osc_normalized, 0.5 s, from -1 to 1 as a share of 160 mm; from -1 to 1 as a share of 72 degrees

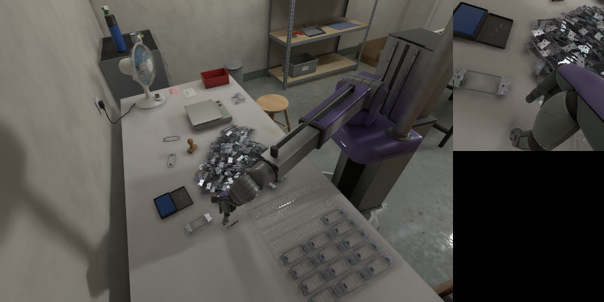R 726 256 58, 30 25 -92, 2 -97 -25, 24, tips 15 18 122, 15 77 123, 6 36 87, -8 31 78, -18 32 70. Base. Camera 759 730 819, -12 -73 -68, -97 23 -9

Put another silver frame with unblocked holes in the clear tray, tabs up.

[0.023, -0.031, -0.002, 0.000, -0.004, -0.002, 0.48, 0.000, 0.000, 0.000, 0.000, 0.000, 0.000, 0.000, 0.000, 0.000, 0.000, 0.000, 0.000, 0.000, 0.000, 0.000, 0.000, 0.000, 0.000]
